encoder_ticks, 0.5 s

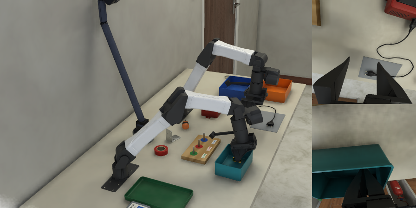R joints 35 50 55 62 97 29, 462 -16 17, 25 2 -97, -9 100 0, 4. L joints 0 28 73 83 89 2, 398 295 111, -6 -1 -100, -3 100 -1, 75. Camera 860 -1421 975, -44 79 -43, 89 46 -5
2450,2622,2675,2749,3157,2381,4,2051,2366,2875,2988,3064,2070,75

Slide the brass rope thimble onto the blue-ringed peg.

2456,2591,2570,2880,3140,2365,2,2051,2366,2875,2988,3064,2070,75
